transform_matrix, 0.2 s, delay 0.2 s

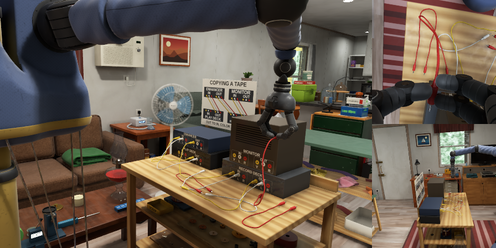R 639 -646 1084, 3 5 -100, 11 99 6, 3, tips 0 -14 159, 15 11 160, -15 11 160. Base. Camera -413 -1041 1319, 77 61 -18, 62 -78 3
matrix: -0.994 0.109 0.031 0.639 0.110 0.992 0.054 -0.646 -0.025 0.057 -0.998 1.084; gripper: 0.003; thumb: 0.000 -0.014 0.159; index: 0.015 0.011 0.160; middle: -0.015 0.011 0.160
base: 0.000 0.000 0.000

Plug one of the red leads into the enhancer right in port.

matrix: -0.994 0.110 0.028 0.642 0.112 0.991 0.080 -0.612 -0.018 0.083 -0.996 1.129; gripper: 0.000; thumb: 0.000 -0.007 0.154; index: 0.015 0.007 0.157; middle: -0.015 0.004 0.157
